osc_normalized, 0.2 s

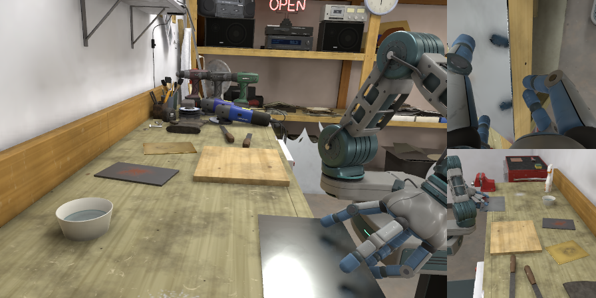R 280 330 -10, 57 -2 -82, -56 72 -41, 94, tips 0 -97 156, 16 0 157, 0 16 158, -97 0 156. Camera 528 844 337, 3 -96 -28, -100 -4 4

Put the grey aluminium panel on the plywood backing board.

[0.094, 0.000, -0.022, 0.000, 0.000, 0.000, -0.18, 0.000, 0.000, 0.000, 0.000, 0.000, 0.000, 0.000, 0.000, 0.000, 0.000, 0.000, 0.000]
